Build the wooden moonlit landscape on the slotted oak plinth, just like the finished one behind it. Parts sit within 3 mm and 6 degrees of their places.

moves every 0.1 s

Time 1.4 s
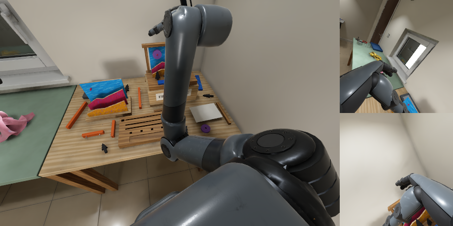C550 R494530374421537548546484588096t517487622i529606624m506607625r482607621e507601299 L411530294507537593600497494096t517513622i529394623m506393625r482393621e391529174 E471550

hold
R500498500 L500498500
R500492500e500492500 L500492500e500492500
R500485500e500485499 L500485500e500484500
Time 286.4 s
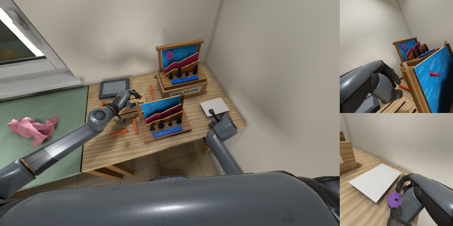C557 R567656337477591535587503548029t517515608i527577609m506544575r487541566e580615220 L457630355542578546487556418013t517468624i525439625m506439625r487459567e385588241 E496557

R500504500
R500504500
R500505500
R500505500
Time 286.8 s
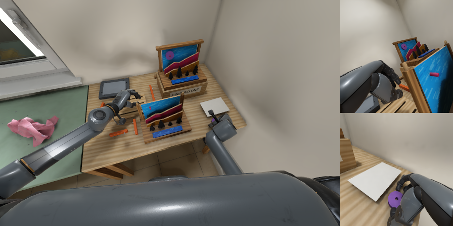C557 R567658338477591535587503548029t517515608i527577609m506544575r487541566e579615220 L457630355542578546487556418013t517468624i525439625m506439625r487459567e385588242 E496557

R500504500
R500500500
hold
hold
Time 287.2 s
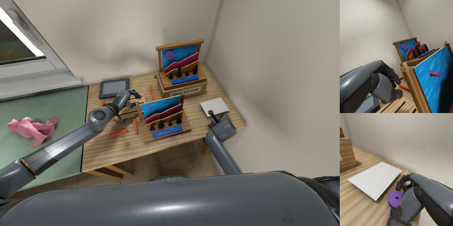C557 R567658338477591535587503548029t518515608i527577609m506544575r487541566e579615220 L457630355542578546487556418013t517468624i525439625m506439625r487459567e385588241 E496557

hold
hold
hold
Rt500504500i500496500
Rt500505500i500495500
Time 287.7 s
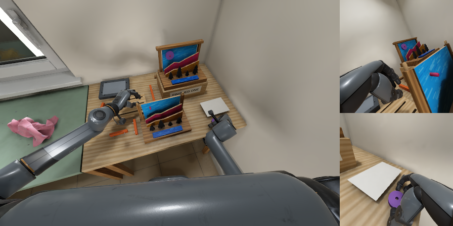C557 R567658338477591535587503548029t518515608i527577609m506544575r487541566e579615220 L457630355542578546487556418013t517468624i525439625m506439625r487459567e385588242 E496557

Ri500495500
Rt499500500i500499500
Rt500503499i500496498m500500499r500500499
Rt500507498i499493497m500500497r500500497
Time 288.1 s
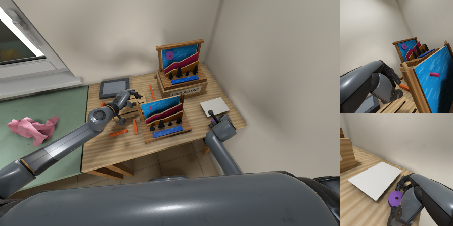C557 R567658338477591535587503548025t517518608i526574609m506544574r487541566e579615220 L457630355542578546487556418013t517468624i525439625m506439625r487459567e385588242 E496557

R500497500t501509498i500491497
R500488500m500500497r500500497
R499481498501499499500t501509499i499491498m500500497r500500497
R496482493505495496500t501506499i499494499m500500497
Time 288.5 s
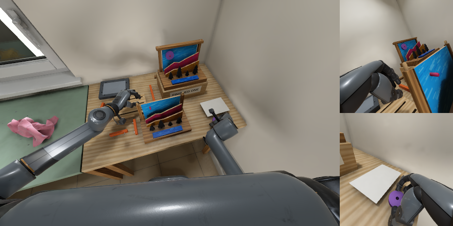C557 R567655337477591536587503549023t517519607i526573608m506544571r487541563e579615220 L457630355542578546487556418013t517468624i525439625m506439625r487459567e385588241 E496557

R492486489508492493500t502504499i500496499m500500497r500500497
R489488488509489492500m500500497
R488488489509488491500m500500497r500501497
R486489491509488490500m500500497e512487484
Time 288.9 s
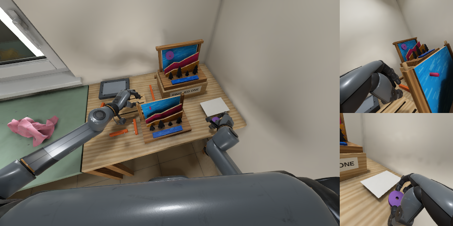C557 R564649333482588543580488559023t517519607i526574609m506544567r487541560e583610211 L457630355542578546487556418013t517468624i525439625m506439625r487459567e385588242 E496557

R484489493509488490500i499494498r500501498e512489488
R483489494509487490500t500505499m500501498r500501498
R483490495509488490500t500506499i499492498
R482490497509488490500t501507499
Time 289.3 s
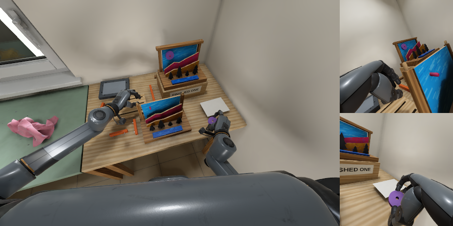C557 R556643330487584553562465570023t517519607i526573609m506545564r486542557e587606207 L457630355542578546487556418013t517468624i525439625m506439625r487459567e385588242 E496557

R480491498508487490500t501508499i499491497
R479490499508487490500t502507499m500500499
R479490499508488489500t502505499i500494498e511496505
R477490499508488489500t502503499i500496499e512497508
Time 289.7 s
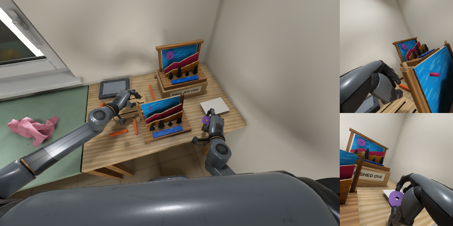C557 R548639329489579560544450575023t517519608i526573609m506545563r486543556e591604207 L457630355542578546487556418013t517468624i525439625m506439625r487459567e385588242 E496557

R477490500508488489500
R476490500507488489500m500500501r500500501
R475489500507488489500
R474489500507487489500
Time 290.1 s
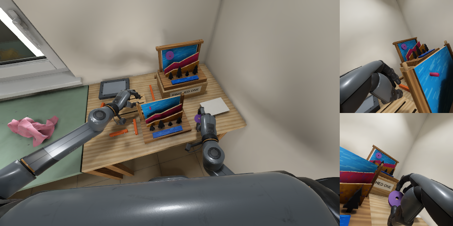C557 R536634329492573568517434573023t518519607i526573609m506545564r486543557e594604211 L457630355542578546487556418013t517468624i525439625m506439625r487459567e385588241 E496557

R473490500507487489500
R473490500507488489500
R472490500507488489500
R472490499506488488500
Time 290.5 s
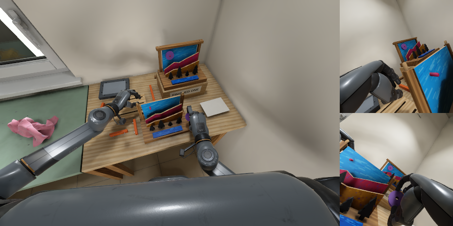C557 R524629329491567574492426566023t518519607i526573609m506545564r486543557e596606218 L457630355542578546487556418013t517468624i525439625m506439625r487459567e385588241 E496557

R471490499506488488500
R471490499506487488500
R471491498506487488500
R472491498506488488500t500503500
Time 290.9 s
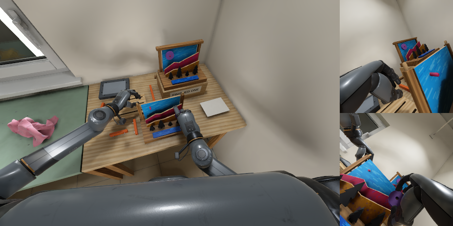C557 R511625329489562578466424555023t518519607i526573609m506545564r486543557e596608224 L457630355542578546487556418013t517468624i525439625m506439625r487459567e385588241 E496557

R472492499506488489500t500504499
R472493498506487489500
R473493498506488488500
R474494498506488488500
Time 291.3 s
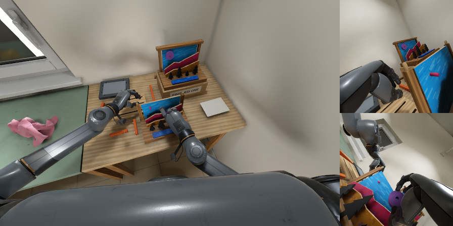C557 R499622328486556581444428540023t517519607i526573609m506545564r486543557e594611230 L457630355542578546487556418013t517468624i525439625m506439625r487459567e385588241 E496557

R475495499507487488500
R477497499507487488500
R479499500506488489500
R480500500506488489500
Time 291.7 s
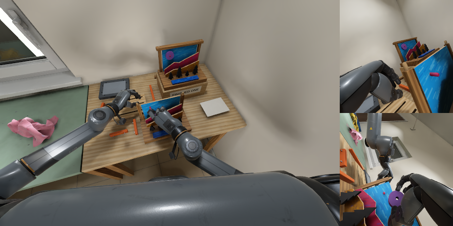C557 R489620328480551584425437521023t517519607i526573609m506545564r486543557e592612237 L457630355542578546487556418013t517468624i525439625m506439625r487459567e385588241 E496557

R482501501507488489500
R485503502507488489500
R487505504507487489500
R489507505508487489500
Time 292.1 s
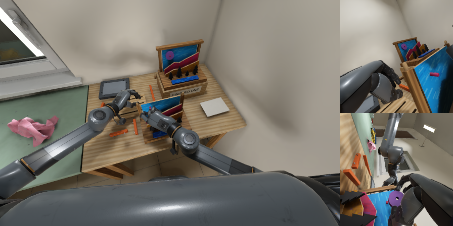C557 R481621329473546585414450499023t517519607i526573609m506545564r486543557e594611249 L457630355542578546487556418013t517468624i525439625m506439625r487459567e385588242 E496557

R492508506508488490500
R495508505507490492500
R497508505506492493500
R498506504504494495500
